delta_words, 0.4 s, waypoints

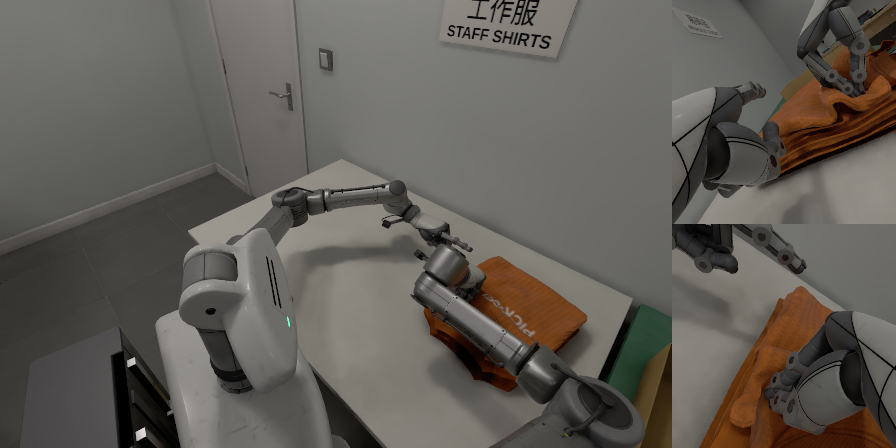R 329 730 585, 4 100 3, 85 -5 52, 0, tips 18 48 132, 26 53 135, 6 44 131, -11 50 131. L 324 730 741, 41 84 -35, -64 54 54, 0, tips 27 -86 102, 29 -155 104, 6 -43 72, -11 -40 63. Base. Camera 792, -1 63 78, 100 2 0

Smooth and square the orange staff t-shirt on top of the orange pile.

R left 6 down 1 near 4 tipaway 0t504531482i492476488m499495497r500501500 L right 0t500500500i500500500m500500499r500500500 B500500500
